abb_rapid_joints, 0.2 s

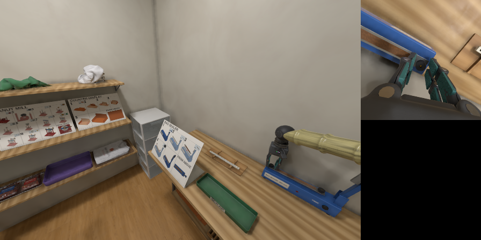R joints 105 29 61 76 106 73 -132, 913 -179 108, 4 -2 -100, 12 99 -2, 33. Torso joints 607. Camera 131 44 688, 78 45 -43, 50 -87 0
MoveAbsJ [105.5,29.2,61.2,75.8,106.4,72.5,-131.9], vmax, fine, tool0;
g_MoveTo 32.7;
Set_torso [607.5];

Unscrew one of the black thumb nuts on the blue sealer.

MoveAbsJ [107.0,28.3,58.2,75.6,108.6,70.9,-106.9], vmax, fine, tool0;
